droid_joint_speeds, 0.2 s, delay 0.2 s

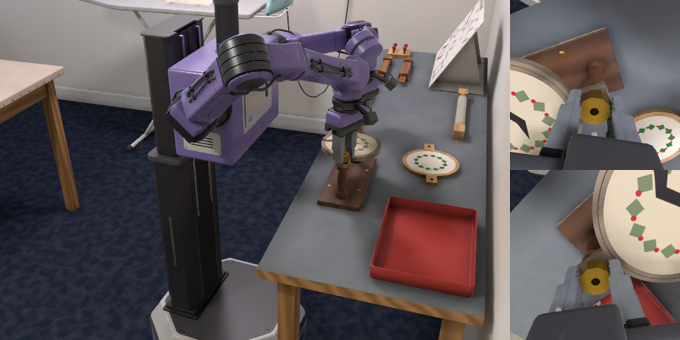R joints 139 28 57 118 104 80 74, 388 -71 919, 0 0 -100, 44 90 0, 30. L joints 91 48 103 126 -36 -126 -83, 377 125 920, 0 0 -100, 44 90 0, 30. Torso joints 632. Base. Camera 682 -1299 1598, -35 79 -50, 92 39 -2

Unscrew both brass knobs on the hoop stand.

[-0.10, 0.05, 0.09, 0.00, -0.12, 0.09, -1.99, 1.00, 0.38, 0.01, -0.38, 0.00, -0.04, 0.32, 1.80, 1.00, 0.002, 0.000, 0.000, 0.00]
